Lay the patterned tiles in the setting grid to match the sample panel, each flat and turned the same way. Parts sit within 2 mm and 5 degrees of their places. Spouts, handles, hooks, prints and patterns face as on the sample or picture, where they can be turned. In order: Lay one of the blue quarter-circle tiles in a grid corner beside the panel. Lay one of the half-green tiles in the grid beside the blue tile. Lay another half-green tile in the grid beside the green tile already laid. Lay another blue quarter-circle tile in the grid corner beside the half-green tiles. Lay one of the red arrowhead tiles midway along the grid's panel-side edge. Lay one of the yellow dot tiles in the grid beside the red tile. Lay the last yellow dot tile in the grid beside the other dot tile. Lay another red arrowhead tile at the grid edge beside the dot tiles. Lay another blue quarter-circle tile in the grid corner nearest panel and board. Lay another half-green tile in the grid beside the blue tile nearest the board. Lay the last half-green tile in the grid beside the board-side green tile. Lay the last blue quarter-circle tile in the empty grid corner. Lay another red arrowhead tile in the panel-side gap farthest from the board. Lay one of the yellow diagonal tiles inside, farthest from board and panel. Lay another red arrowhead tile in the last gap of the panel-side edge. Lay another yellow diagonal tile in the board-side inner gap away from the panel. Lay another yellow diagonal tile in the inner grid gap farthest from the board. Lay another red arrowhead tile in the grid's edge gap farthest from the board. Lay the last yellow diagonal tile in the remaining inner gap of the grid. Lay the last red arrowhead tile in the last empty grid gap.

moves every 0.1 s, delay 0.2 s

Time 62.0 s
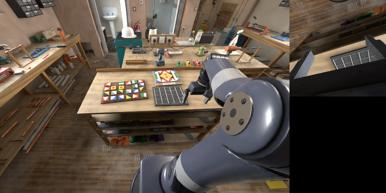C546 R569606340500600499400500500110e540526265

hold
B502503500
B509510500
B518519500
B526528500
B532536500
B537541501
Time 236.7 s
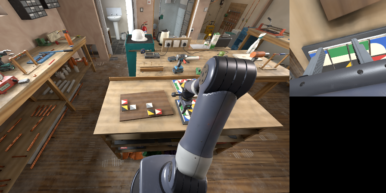C546 R567655363500600500491500600058e550537305

R449495500500497501500
R448496500500497501500
R450497500500497501500
R451498500
R454500500500498500500
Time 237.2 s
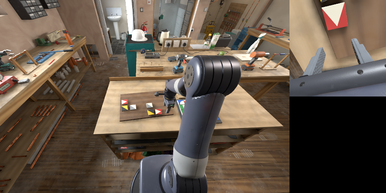C546 R539652364500600500487500599058e539535303

R462505500500497500500
R471509500500497501500
R483511500500498501500
R493511500
R498507499500499501500
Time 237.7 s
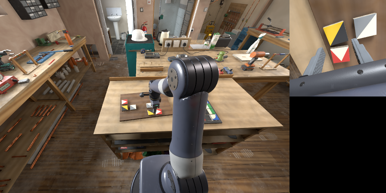C546 R516654364501600500482500598058e529537305

hold
hold
hold
hold
hold
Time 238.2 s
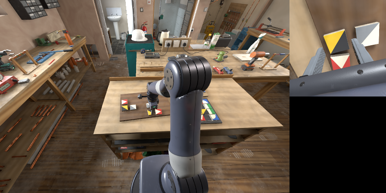C546 R514657364500600500480500598058e528538307

hold
R502499500
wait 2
R500500499
R500501499
R500506498
R499511498
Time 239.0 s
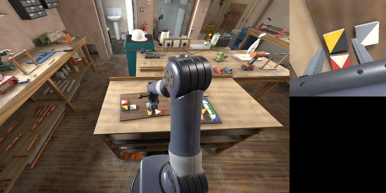C546 R514658364500600500480500598058e528538307

R499512498
R500509499
R501505499
R501502499
hold
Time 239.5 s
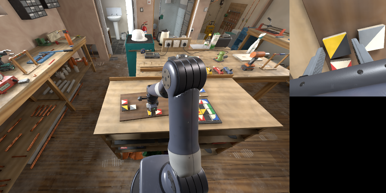C546 R514663364500600500480500598058e527540310

hold
R501500499500500500485
hold
hold
hold
hold
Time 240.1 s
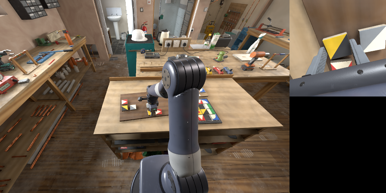C546 R514663364500600500480500598048e527541310

R500499500500500500494
hold
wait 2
R502493499
R504485500
R512479501500501500500
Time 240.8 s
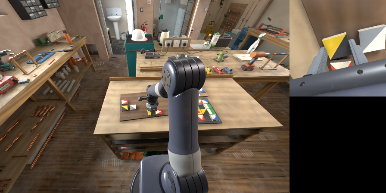C546 R514663364500600500480500598047e527541310

R521479502
R533484503500502500500
R543492505
R551496506500502500500
R553498507500502499500
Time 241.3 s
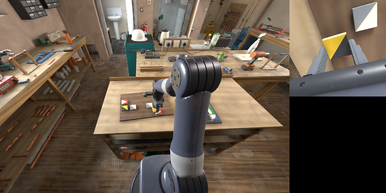C546 R525654365500600500482500598047e532537305

R553499506500502499500
R554500506500502499500
R554499506500502500500
R553498507500502500500
R554499507500502499500
